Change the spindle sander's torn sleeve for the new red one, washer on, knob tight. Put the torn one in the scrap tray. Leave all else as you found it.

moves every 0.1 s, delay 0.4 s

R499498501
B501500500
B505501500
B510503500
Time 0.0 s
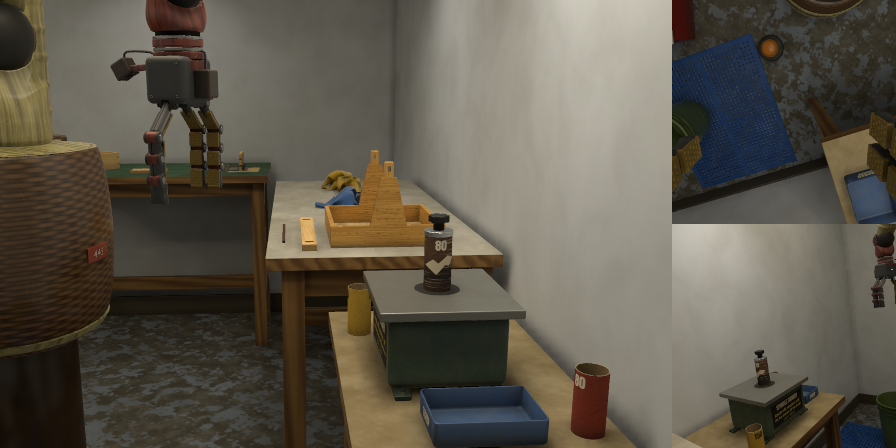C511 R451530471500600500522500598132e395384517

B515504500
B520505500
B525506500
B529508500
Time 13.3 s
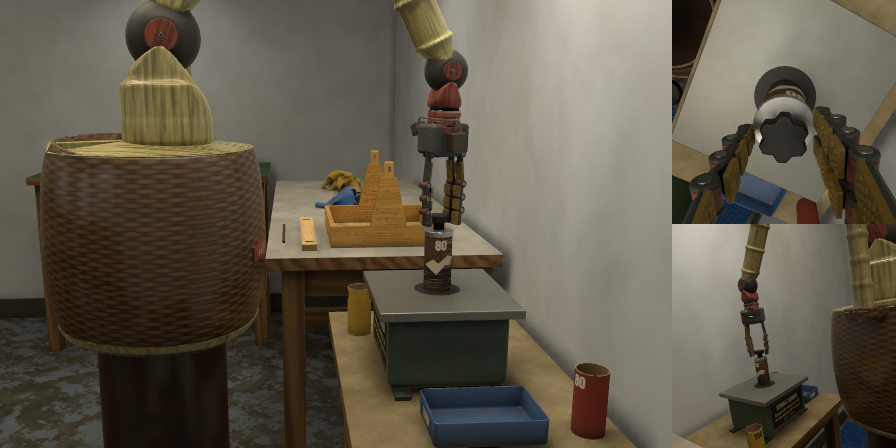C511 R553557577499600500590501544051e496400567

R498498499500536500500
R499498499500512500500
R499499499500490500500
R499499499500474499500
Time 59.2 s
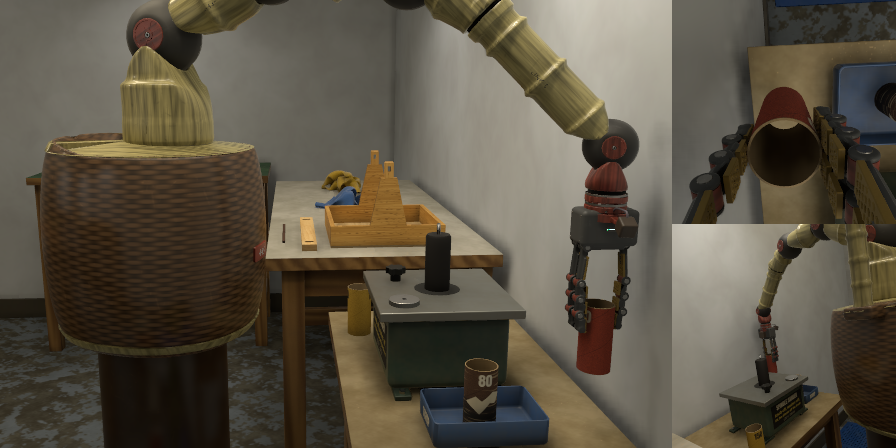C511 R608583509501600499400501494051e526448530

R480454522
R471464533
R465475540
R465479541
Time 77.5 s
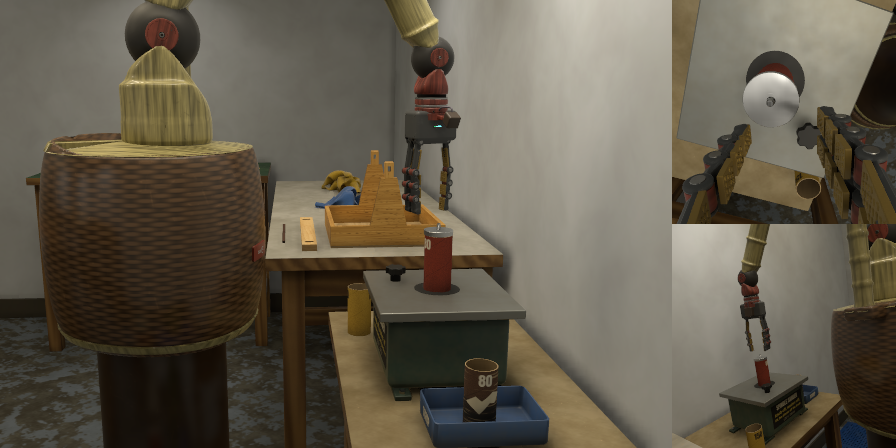C511 R547551581501600500411501454058e488395568

R480503512501462500500
R484518509500470500500
R489534506500480500500
R494545503500490500500
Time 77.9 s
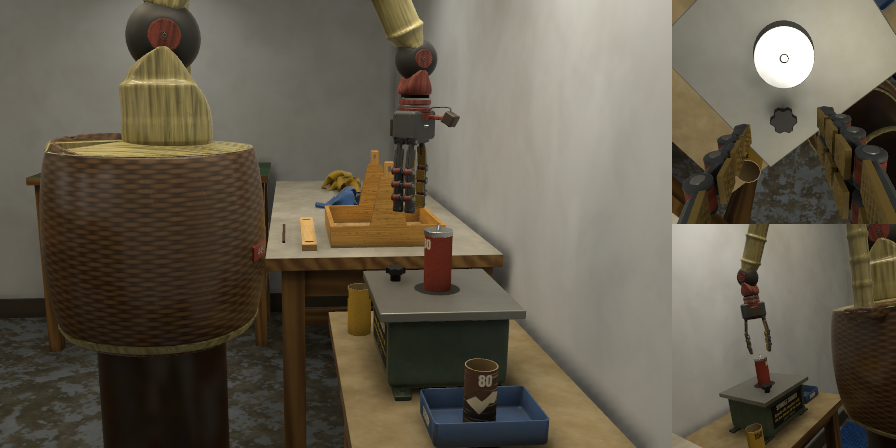C511 R540551587500600500450500414058e485393572

R498544500
R499534499501500500500
R498521498
R498508499
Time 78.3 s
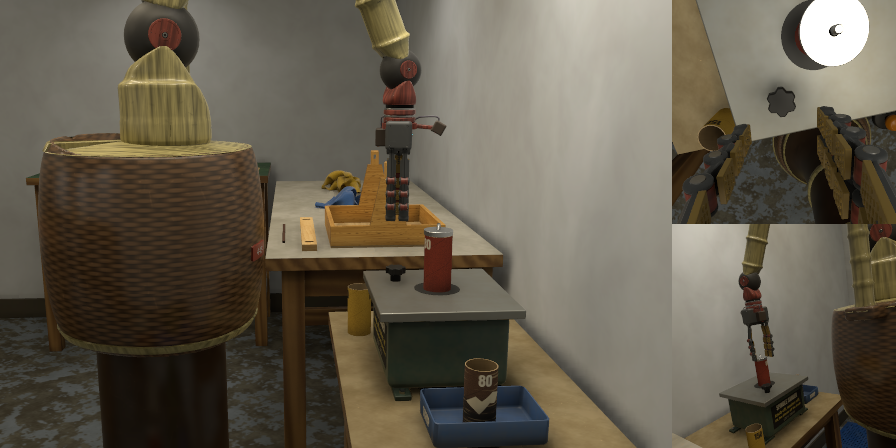C511 R533558591500600500491500400058e486397576

R498501499
hold
hold
hold
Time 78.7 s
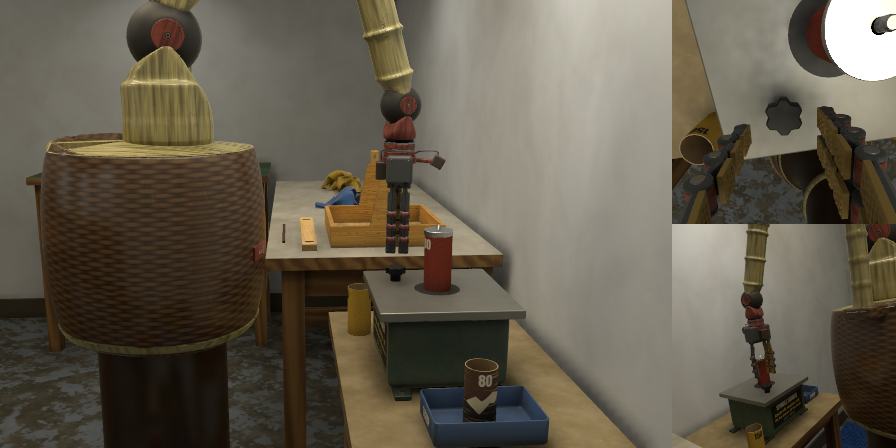C511 R534574591499600500494500400058e495407578

hold
hold
R499499500
hold
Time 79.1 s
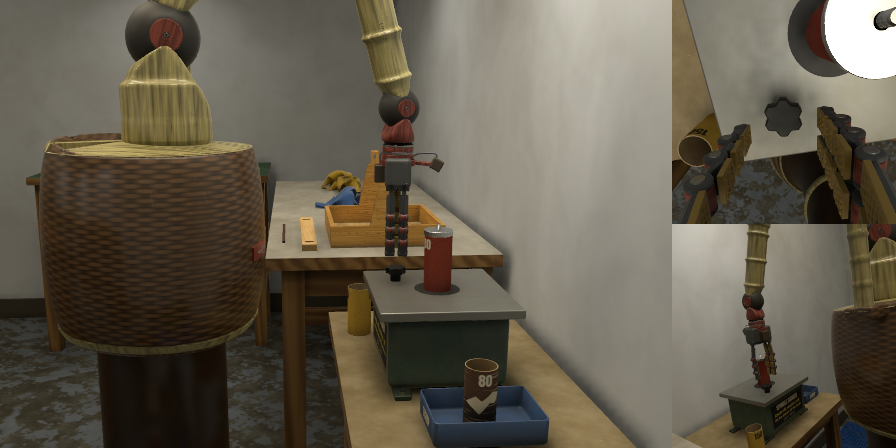C511 R533574591500600501494500400058e495408578

hold
R499498499
hold
R499502499
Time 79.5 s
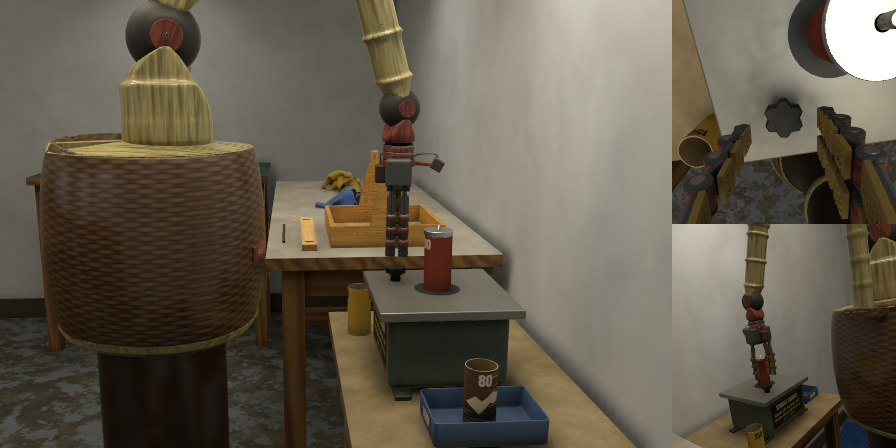C511 R533575592500600501494501400058e495408579

R499510499
R499517499500501500500
R499520499
R499520499
R499518499
R499512499
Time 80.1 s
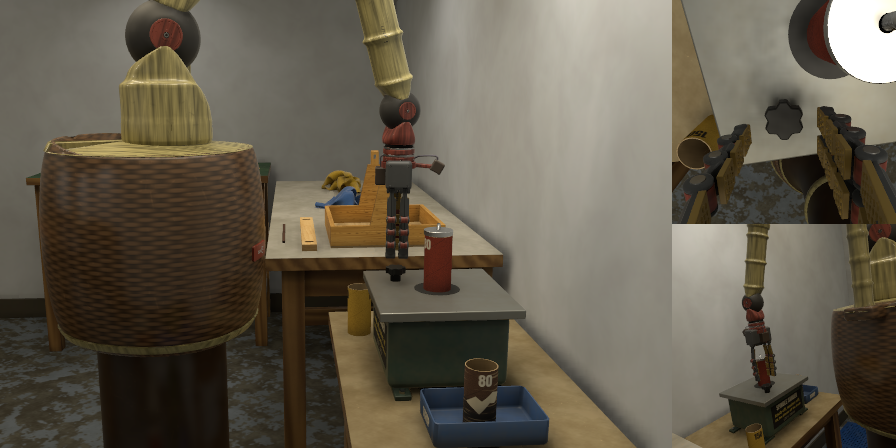C511 R533577591500600500494500400058e497410579

hold
hold
hold
hold
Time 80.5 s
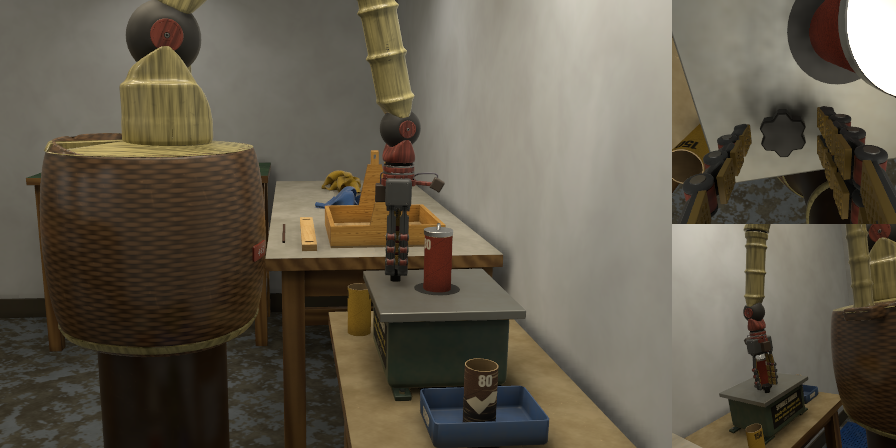C511 R534585591499600500493500400058e501417580

R499499500500500500471
hold
hold
hold
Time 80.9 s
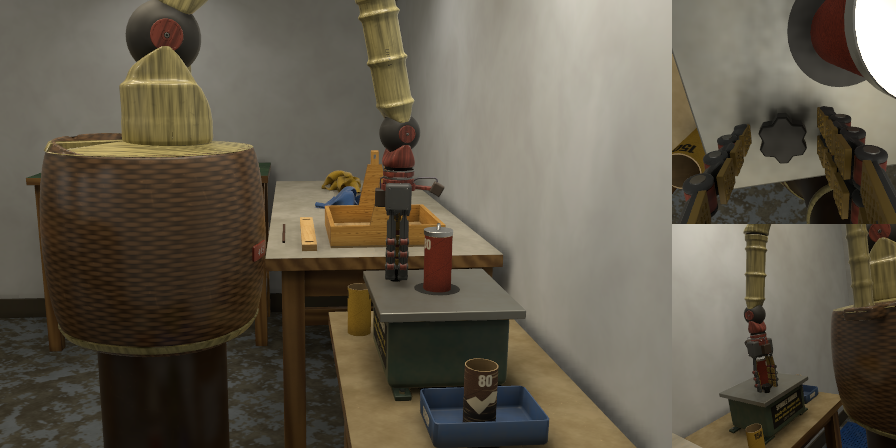C511 R534587591500600500493500400058e502418581

hold
hold
hold
hold
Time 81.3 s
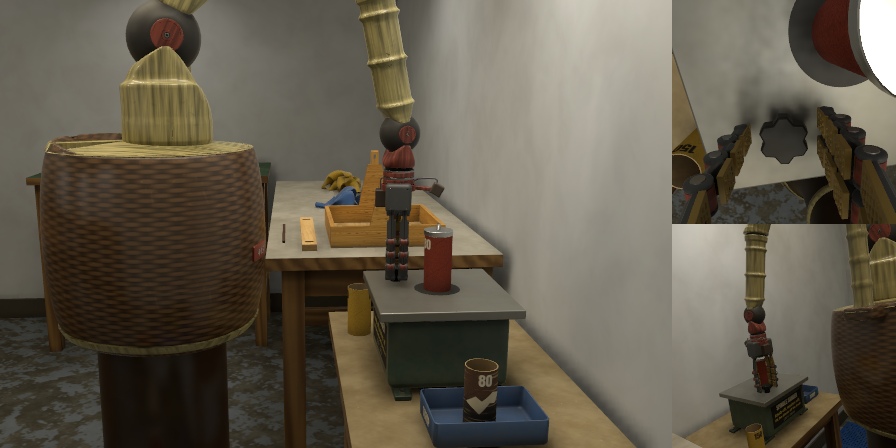C511 R534587592500600500493500400058e502418581

hold
hold
R499489499
R499478499
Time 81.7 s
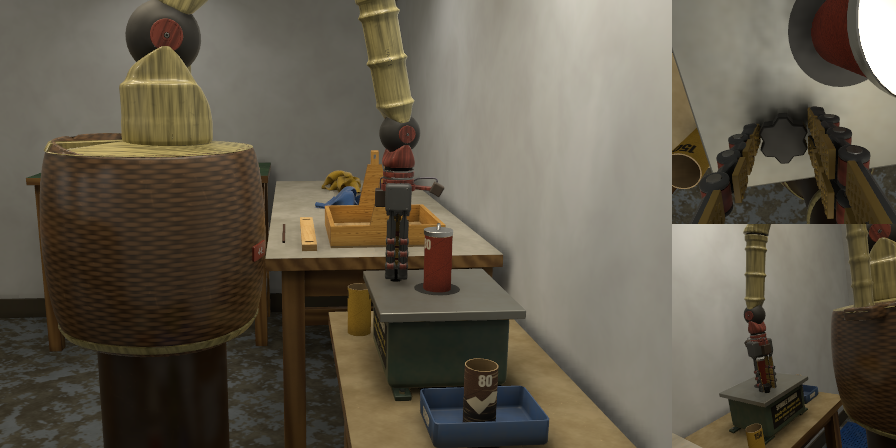C511 R534587591500600500493500400038e502418581

R499464499
R498455499
R499447500
R500445500
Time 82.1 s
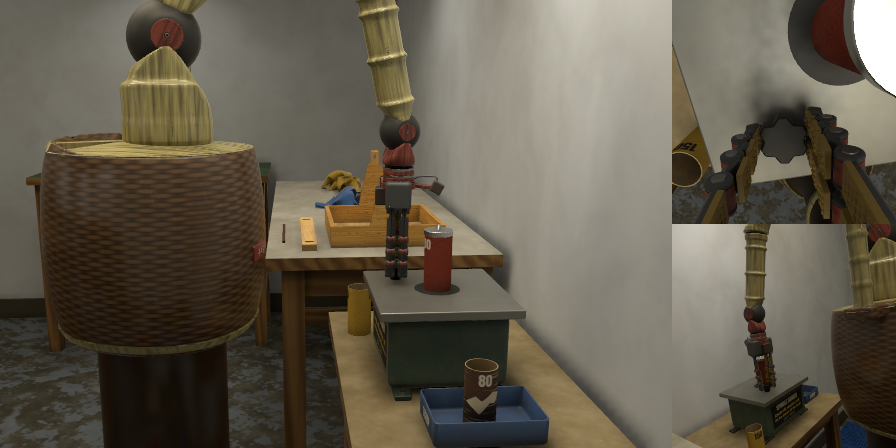C511 R534585591500600500493500400037e501417580

R500446499
R503448497
R515460488
R528474478
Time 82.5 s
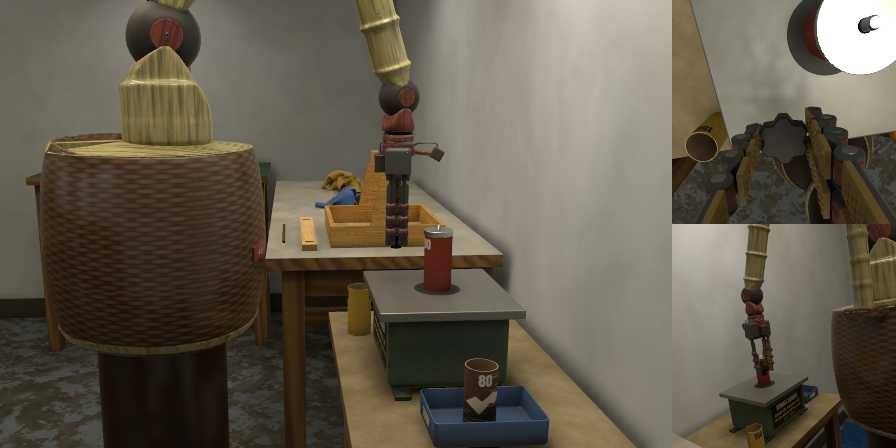C511 R533566591501600501493501400037e492404577

R537488471
R538496471500499500500
R530503477
R519506484
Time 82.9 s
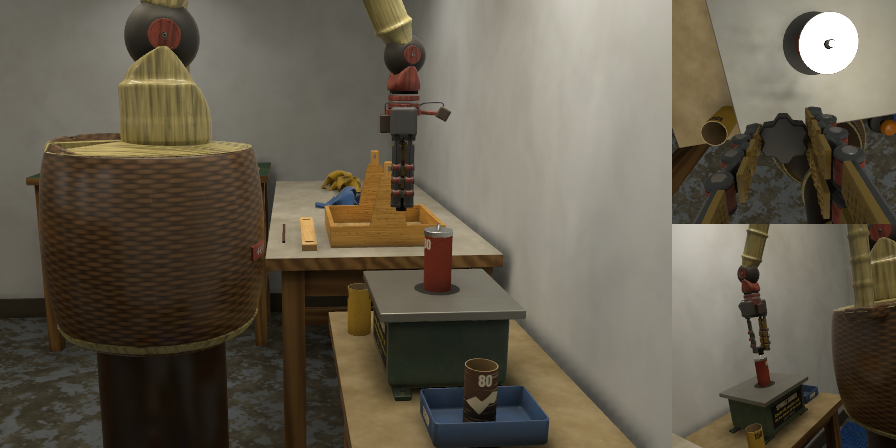C511 R537548589500600501493501400037e482391573

R508509492
R502510496
R499507498
hold
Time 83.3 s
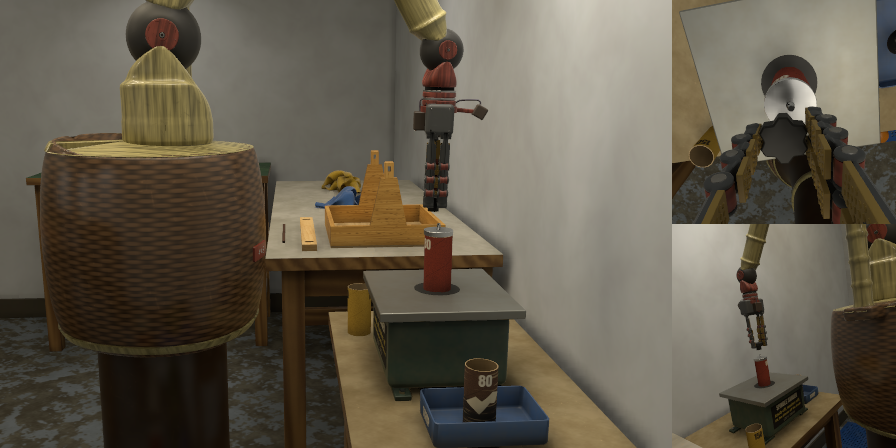C511 R552548578499600501494501400037e489394567

R499499499
hold
hold
R499499500
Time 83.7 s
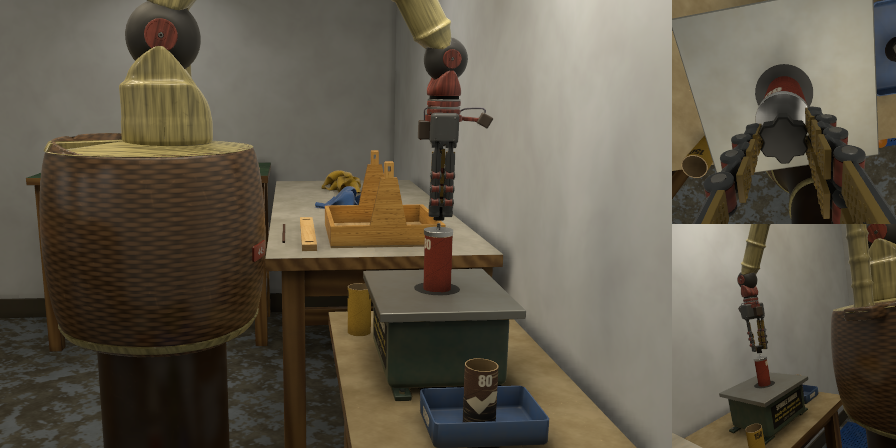C511 R553552577500600500494500400037e492397566

R499500500
R499502499
R498504499
R498504499
R498504499
R499504499
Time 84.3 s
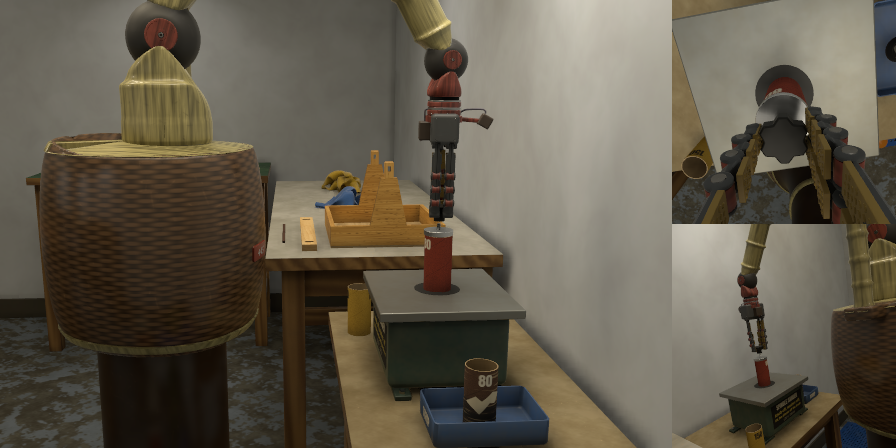C511 R553552577500600500494500400037e492398566

R499504499
hold
R499498499
hold
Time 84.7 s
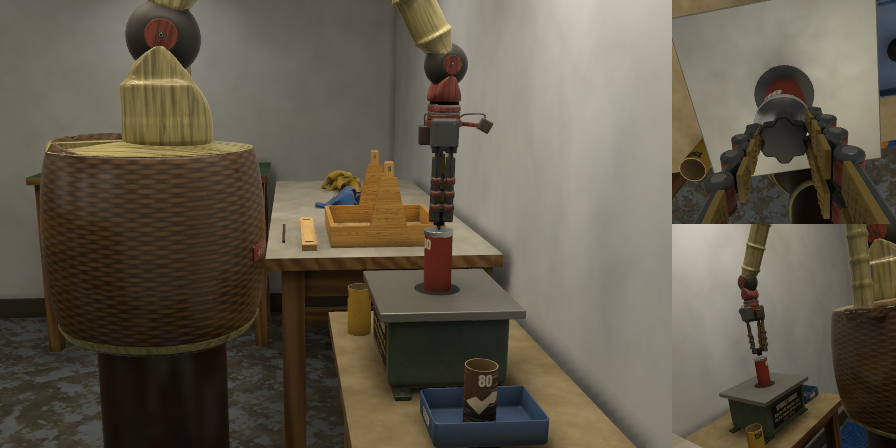C511 R553554577500600500494500400037e494399566

hold
hold
hold
hold
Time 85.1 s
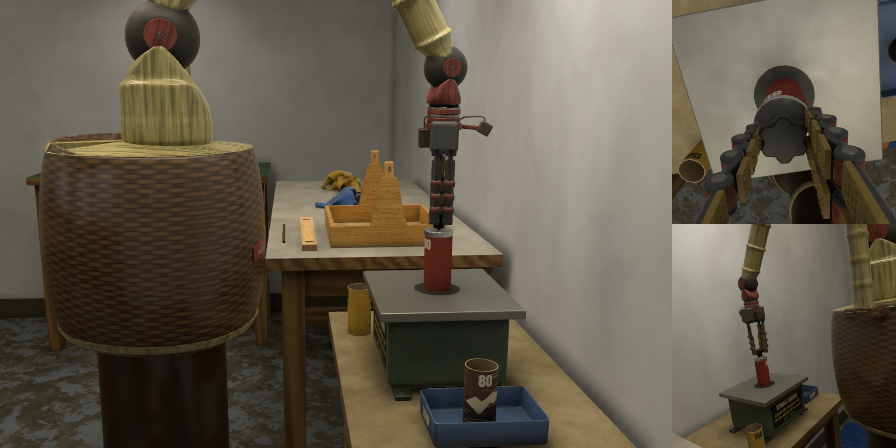C511 R553555577500600501494501400037e494400566

R499498499500522500500
R499498499499545500500
R499498499499557500500
R499498499499558500500
R499499499499559500500
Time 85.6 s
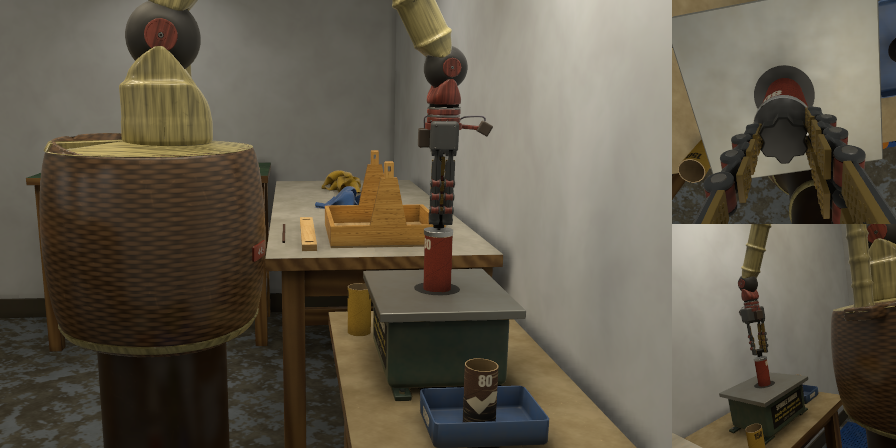C511 R553555577500600501492500400037e494400566

R499499499499559500500
R499499500499559500500
R500499500499558501500
R500499500499558501500
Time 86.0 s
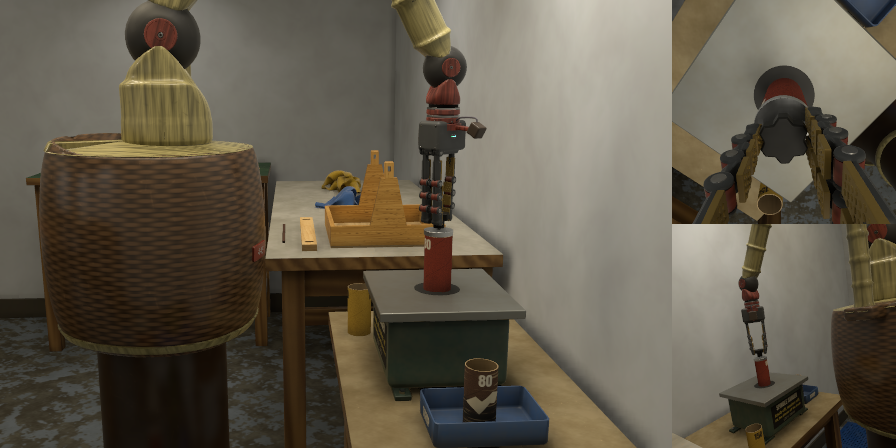C511 R553555576500600501423501436037e494399566

R500499500499559501500
R500499499499559501500
R500499499500559501500
R500499499500559500500
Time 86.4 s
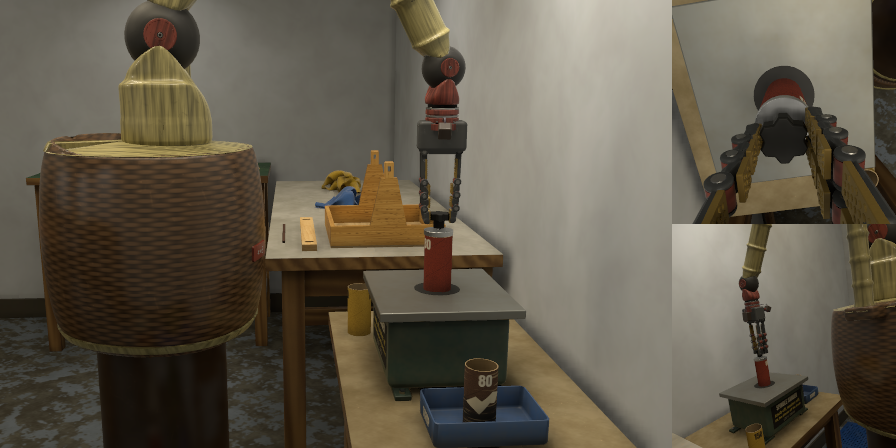C511 R553555576501600500401501514037e494399566

R500499499500559500500
R500499499500559500500
R500499499500559500500
R500499499500558500500
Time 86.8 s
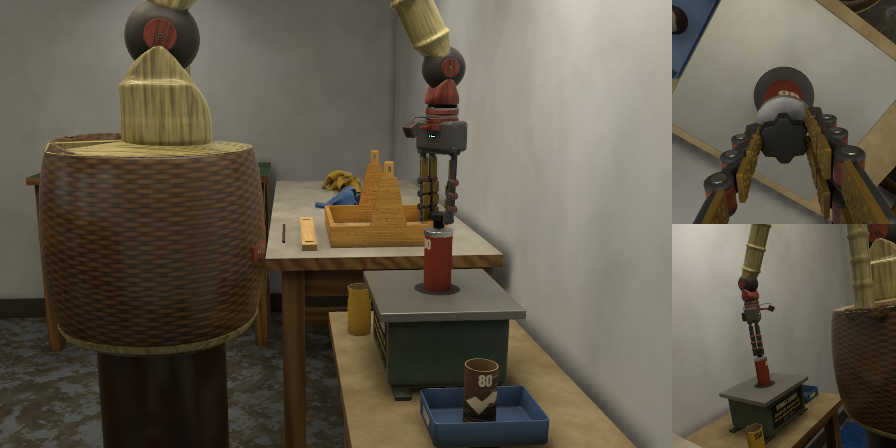C511 R553555577500600500445500583037e494400567

R500499499500558500500
R500499499500559500500
R500499498500559500500
R500499498499559500500
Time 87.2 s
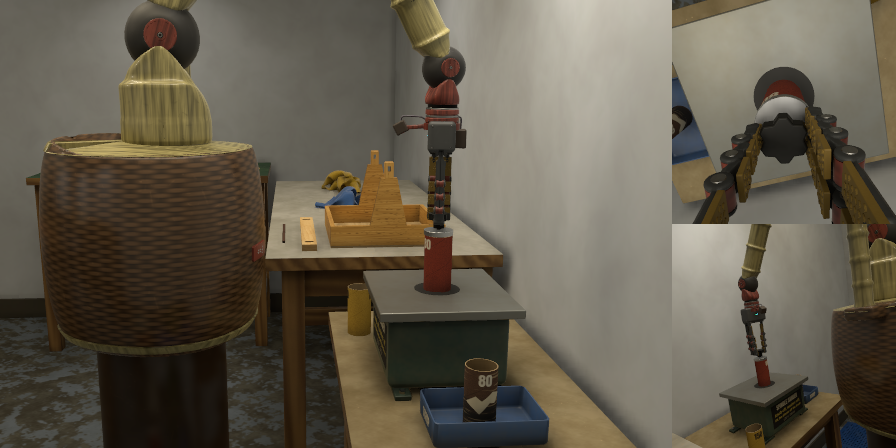C511 R553555577500600500525500597037e494400567

R500500498499559501500
R500500498500559501500
R500500498500559501500
R500500498499559501500
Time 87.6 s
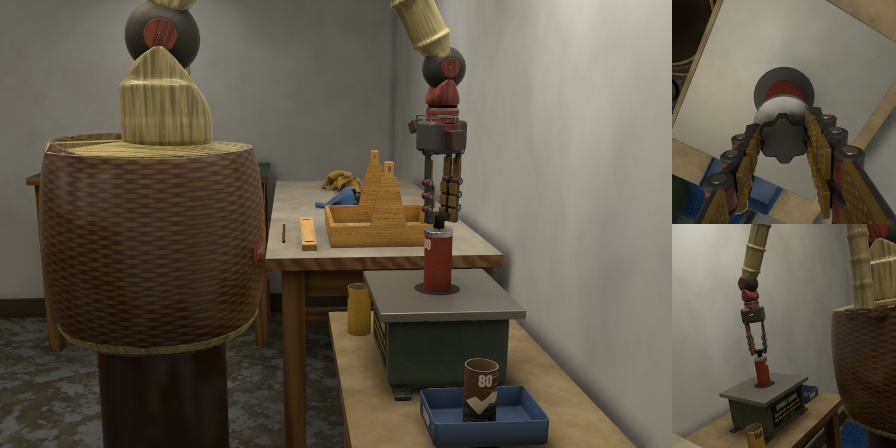C511 R553555577500600500588500547037e494400567

R499500498499558501500
R499500498500558501500
R499500498500555501500
R499500498500536501500
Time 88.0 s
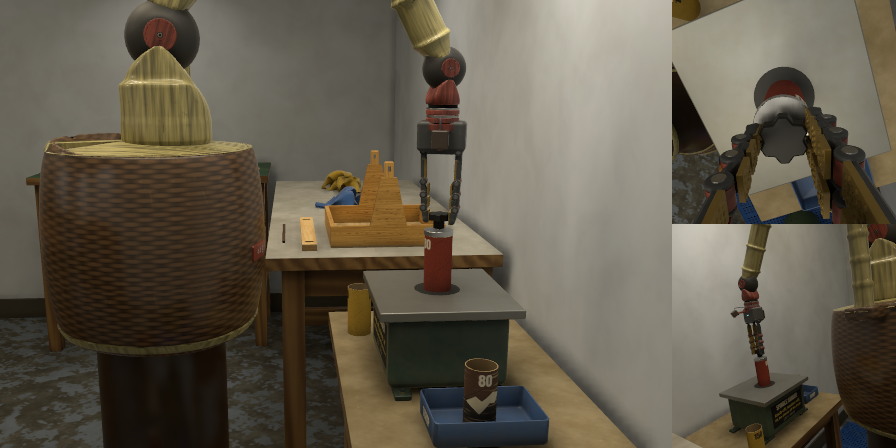C511 R553556577500600500594500465037e494400566

hold
R499500499500502501500
hold
hold
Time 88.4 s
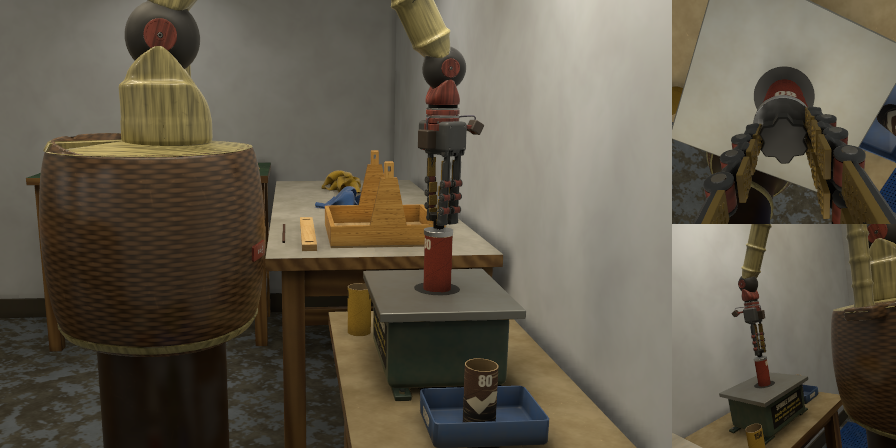C511 R553556577501600500542500409037e494400566

R499498499500500500500
hold
hold
hold
R498498499500500500500
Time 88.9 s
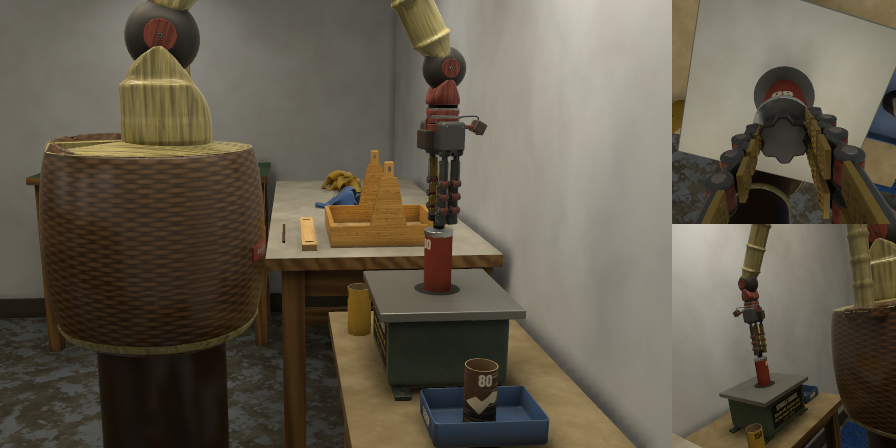C511 R553556577501600500537500407037e494400567

hold
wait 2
R498498499500500500513
R499499499500499500500
hold
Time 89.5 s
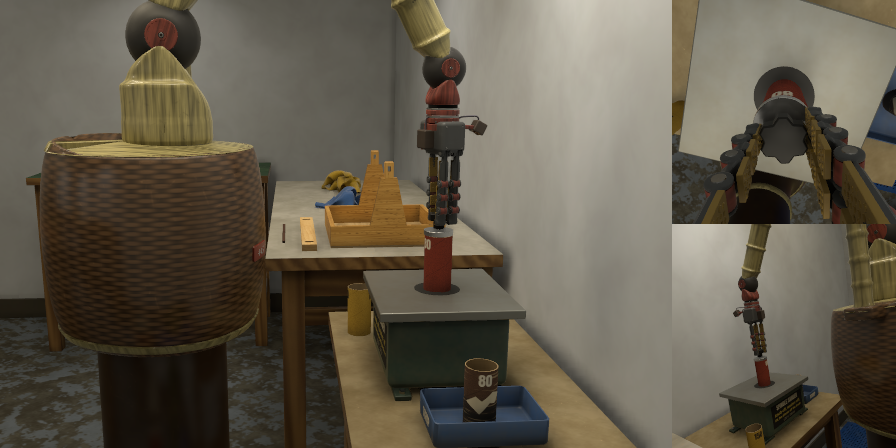C511 R553556577501600500536500407037e494399567

R499499499500499501500
R499499499500497501500
R499498499500488500500
R498498499500475500500
R498498499500460500500
R499499499501448500500
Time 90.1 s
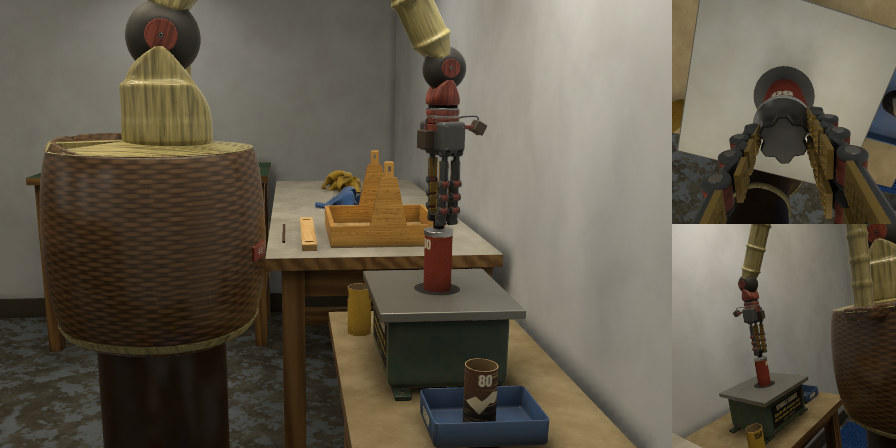C511 R553556577500600500537500407043e494400567

R499499499501443500500
R499498499501442500500
R499498499500441500500
R499498499500441500500
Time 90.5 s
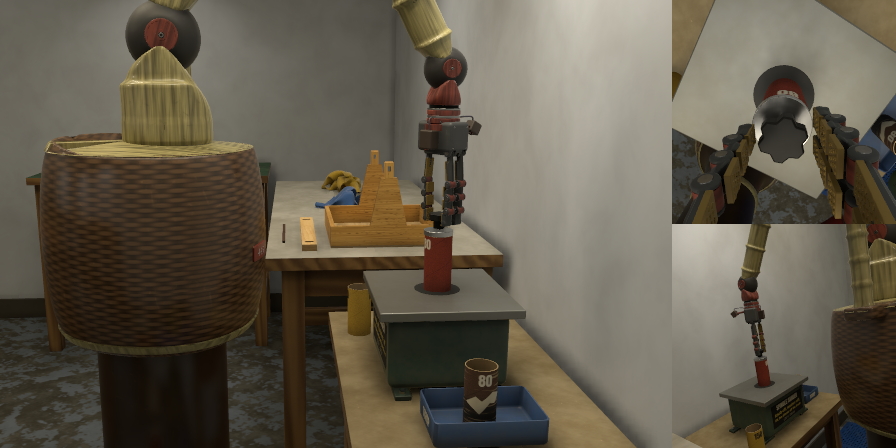C511 R553556576500600500566500425050e494400567

R498498500501441500500
R498498500501442500500
R499498499501442500500
R499499499500441500500
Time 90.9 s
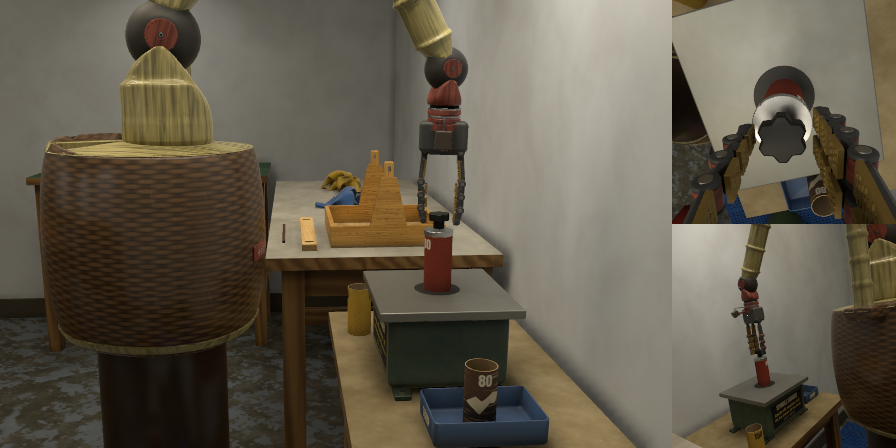C511 R553556576500600500600500497050e494400567

R499498499500441500500
R498498499501441500500
R499498499501441500500
R499499499501442500500
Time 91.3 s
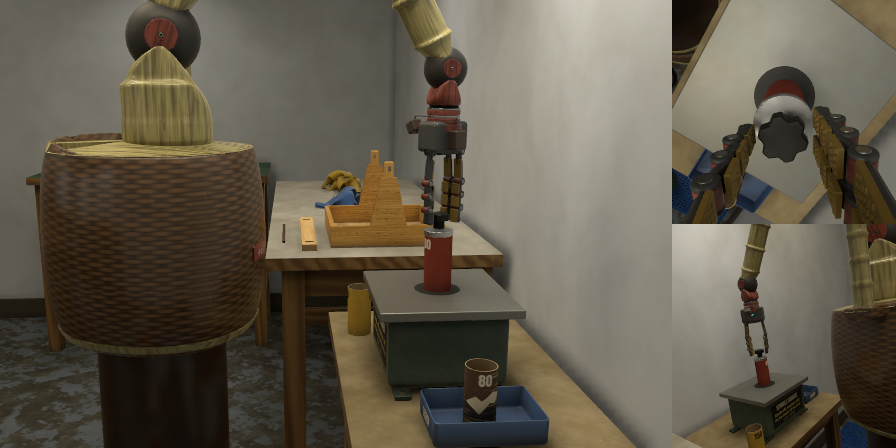C511 R553556577500600500569500572050e494400567

R499499499500442500500
R498498499500441500500
R498498500501441499500
R499498500501441500500
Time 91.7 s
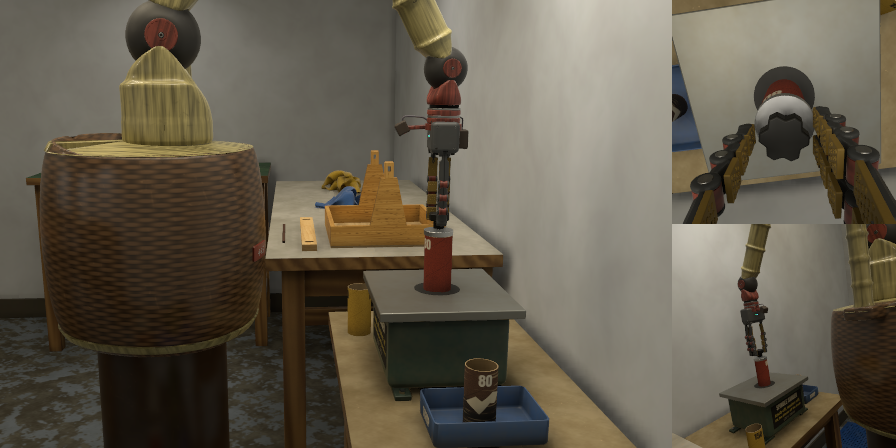C511 R553556577500600500493500600050e494400567

R499498499500442500500
R499498499500442500500
R498499499501441500500
R498499499501441500481
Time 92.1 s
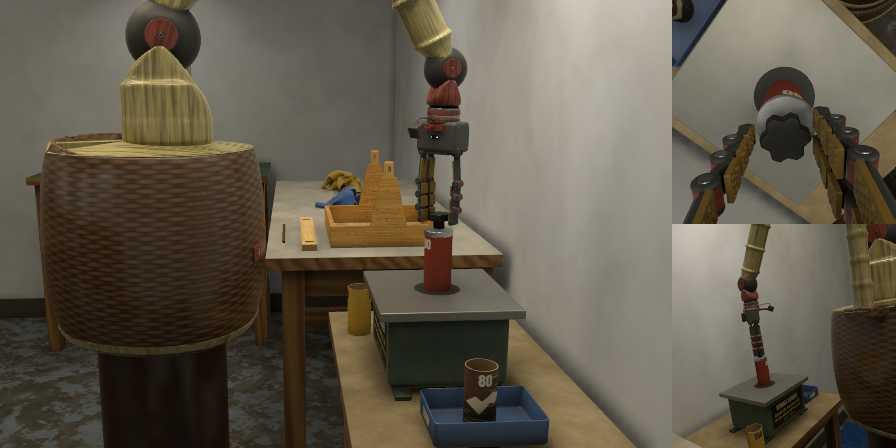C511 R553556577500600500421500561050e494400567

R499498499501442500500
R499498499500445499500
R499498499500464499500
R498498499500488500500
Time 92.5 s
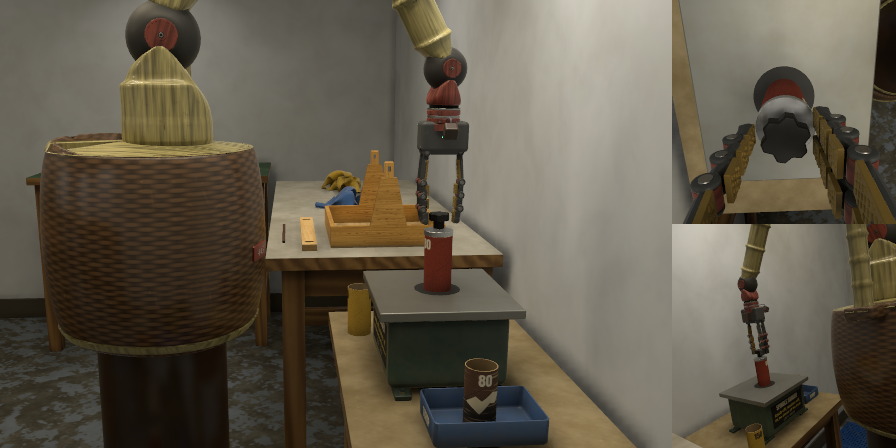C511 R553556577500600500401500483050e494400567

R499498500500510500500
R499498500500526500500
R499498500500541500492
R499498500500553500500
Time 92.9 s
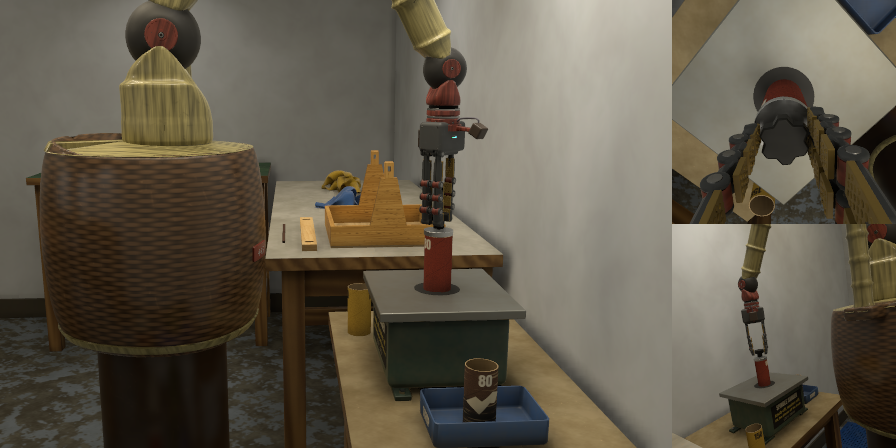C511 R553556576500600500437500422039e494400567

R499498500500558500500
R499498500500559500500
R500498500500559500500
R500498500499559500500
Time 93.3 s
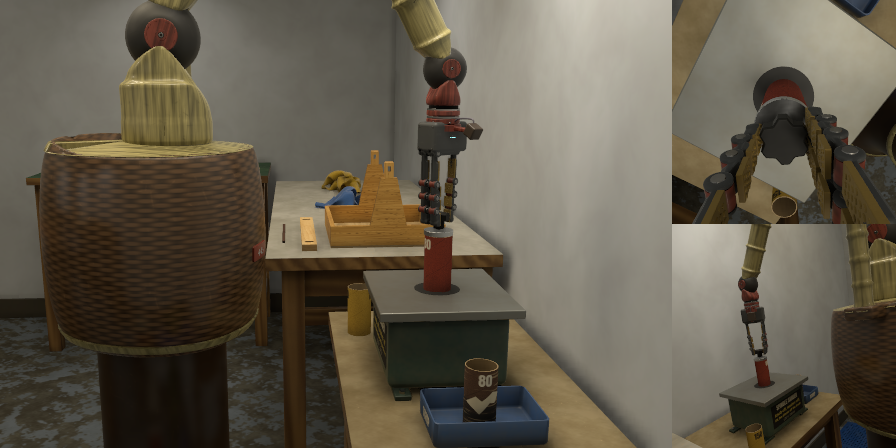C511 R553556576500600500416500445038e494400567

R500498500499559500500
R500498500500559500500
R500498500500560500500
R501498500499560500500
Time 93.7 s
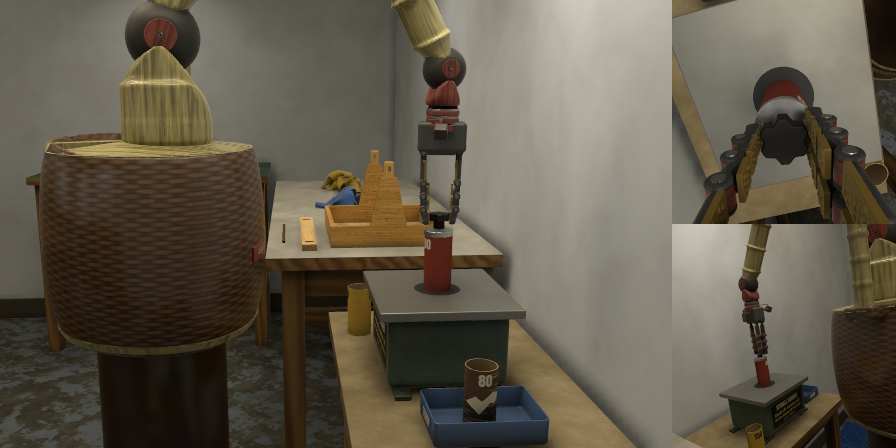C511 R553556576500600500403500524037e494400567

R501498499499559500500
R501498499499559499500
R501498499499559499500
R501498499499560500500
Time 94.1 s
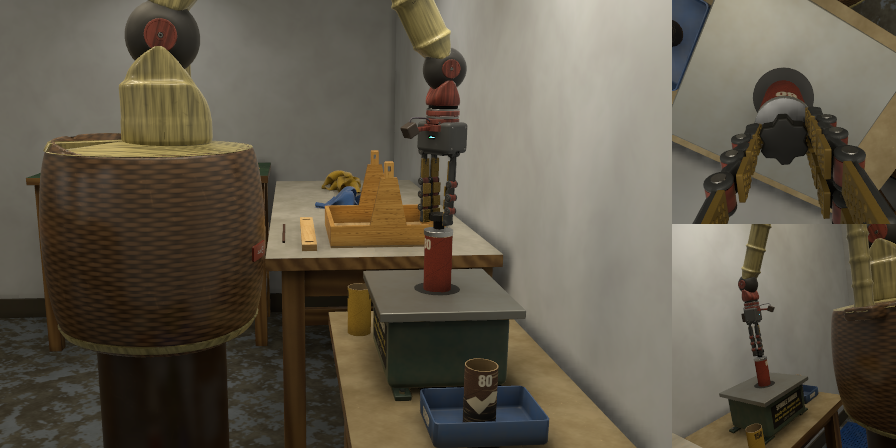C511 R553556576500600500453500588037e494400567

R501498499499560500500
R501498498498559500500
R500498498498559501500
R500498498499559501500
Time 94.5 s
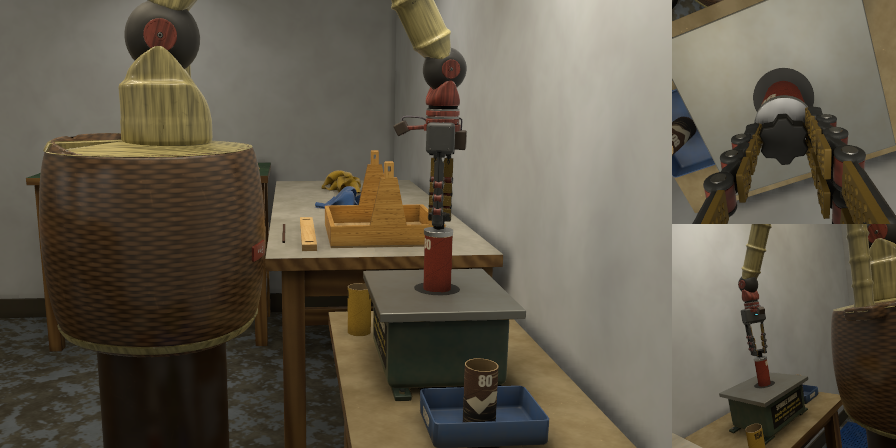C511 R553556577500600501534499594037e494400566

R500498498499559501500
R500498498499559501500
R500498498500559501500
R499498498500560501500
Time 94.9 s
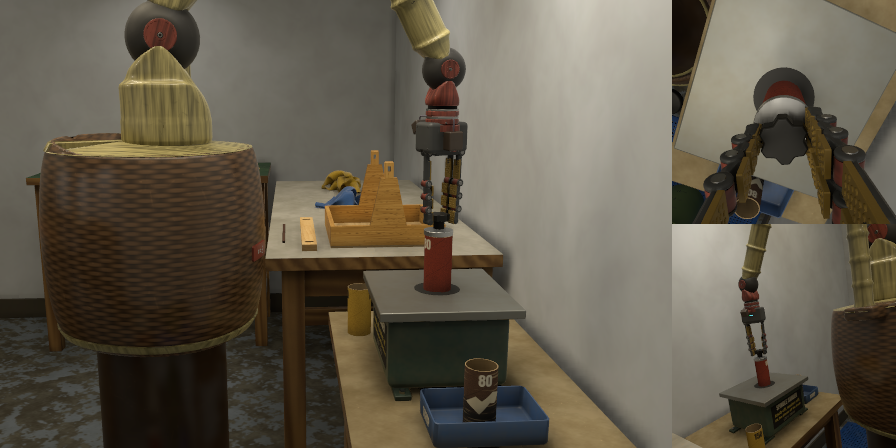C511 R553556577500600500593500538037e494400567

R499498498500560501500
R499498498500555501500
R499498498500536501500
hold
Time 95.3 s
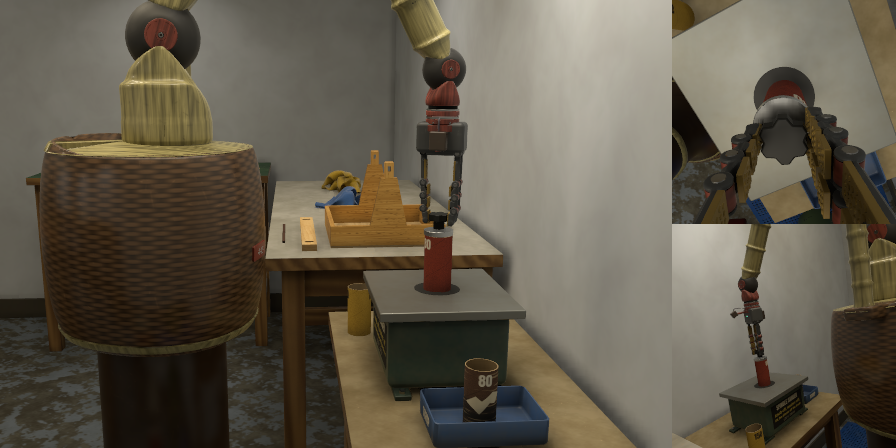C511 R553556577500600500590500457037e494400567

R499498498500503500500
hold
hold
R499498499500500500513
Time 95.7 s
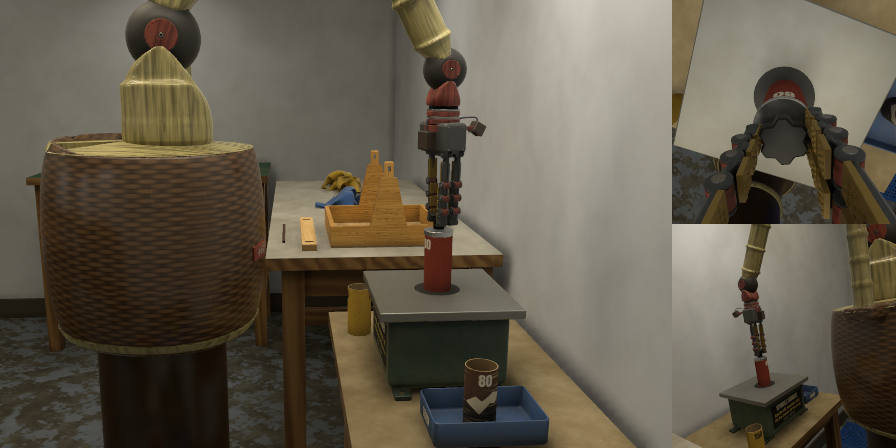C511 R553556577500600500540500408037e494400567

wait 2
R499498498500498500500
R499498498500488500500
R498498499500475500500
R498498500500459500500
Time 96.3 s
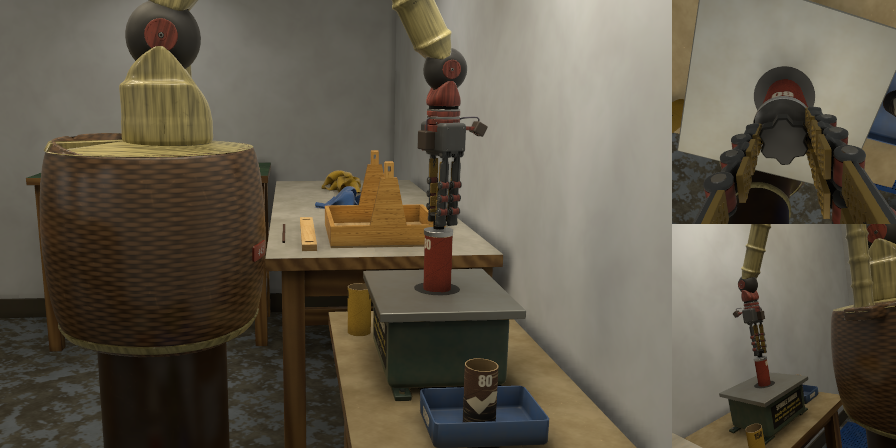C511 R553556577500600500537500407037e494400567

R498498500500448500500
R499499499501443500500
R499499499501442500500
R499498499501441500500
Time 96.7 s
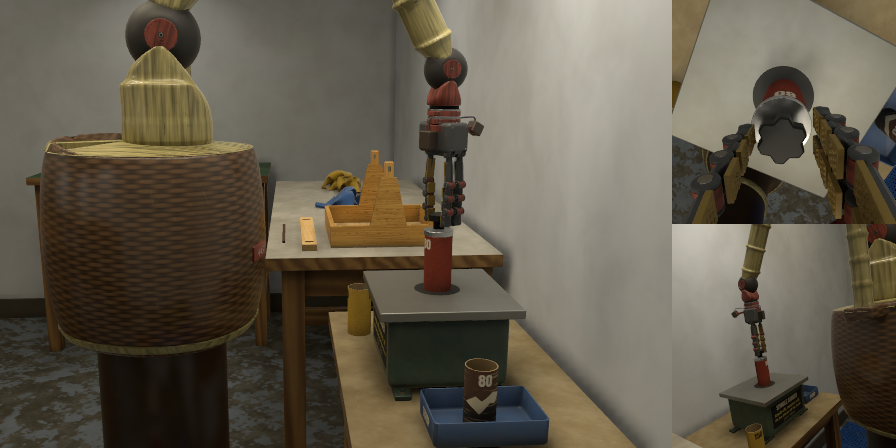C511 R553556576500600500558500419051e494400567

R498498499500441500500
R498498499500441500500
R498498499500441500500
R499498499501442500500
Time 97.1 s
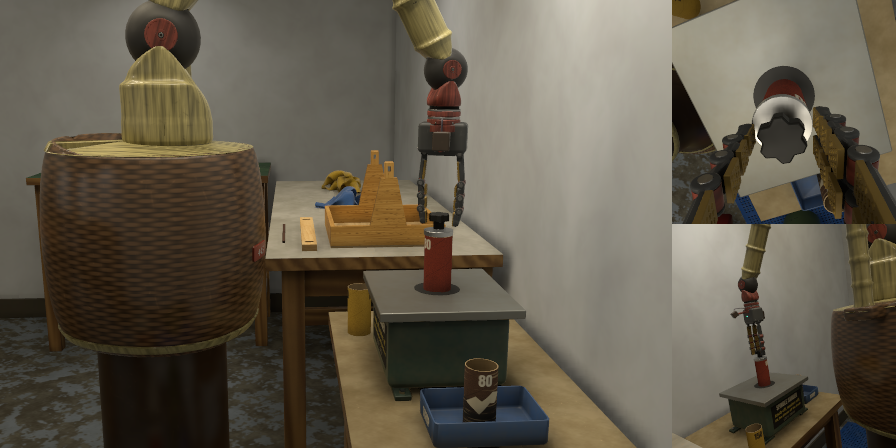C511 R553556577500600500599500486051e495400567

R499498499501442500500
R499499499501441500500
R499498499500441500500
R499498499500442500500
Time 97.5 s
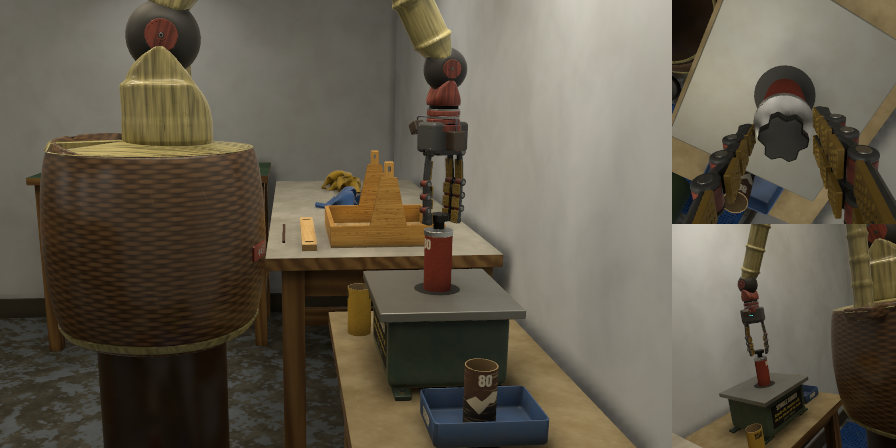C511 R553556577500600499576501565051e494400567

R499498500500442500500
R498499500501441500500
R498499499501441500500
R499498499501441500500
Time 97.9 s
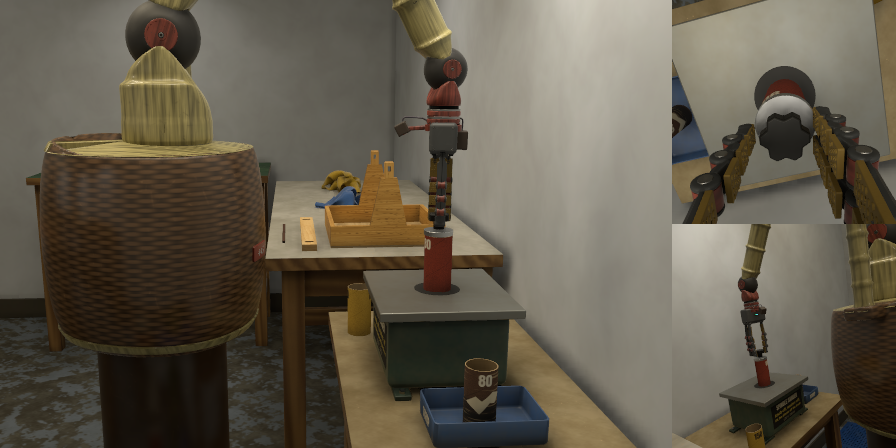C511 R553556576500600500503500600051e494400567

R499498499500442500500
R499498499500442499500
R498499499501441499500
R498498499501441500500
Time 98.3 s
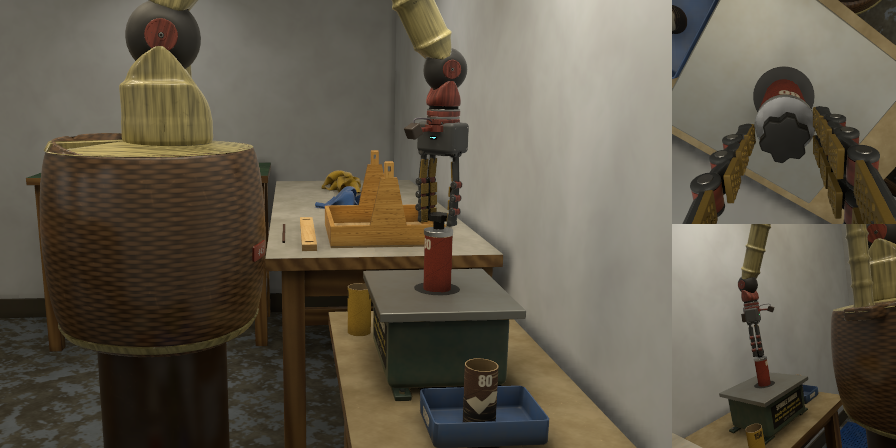C511 R553556576500600500428500569051e494400567

R499498499500441500481
R499498500500441500500
R499499500500445500500
R499498499500465500500
